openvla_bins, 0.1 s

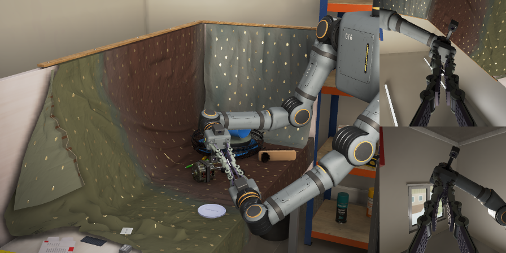R 115 104 1689, 23 53 -81, 97 -7 23, 13. L 125 125 1658, -24 -53 82, -92 40 -2, 6. Camera 906, -1 -95 -31

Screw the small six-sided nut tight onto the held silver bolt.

128 128 128 118 107 162 31 128 128 128 138 150 94 0
